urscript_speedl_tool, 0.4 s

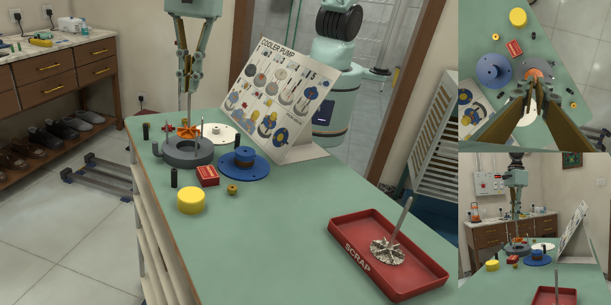R -79 283 817, -3 99 -11, -97 0 26, 6. Camera 499, 4 50 86, 100 -8 0

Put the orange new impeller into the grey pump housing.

speedl(in_tool([-0.010, 0.000, 0.083, 0.00, 0.00, 0.00]), a=5)
rq_move(254)
